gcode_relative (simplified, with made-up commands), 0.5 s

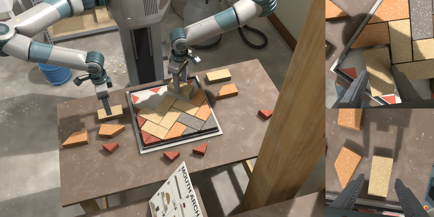R 473 -253 897, 1 0 -100, -100 -2 -1, 72. L 464 87 914, 1 0 -100, 71 -70 0, 55. Base. Camera 1407 -165 1980, -61 10 -78, 24 97 -6

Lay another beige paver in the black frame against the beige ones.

T1 G91 G1 X0.1 Y0.7 Z-0.2 A0.1 B0.0 C-0.6 S71.8
T2 G91 G1 X-0.9 Y-0.9 Z-0.2 A0.3 B0.0 C-0.4 S45.2
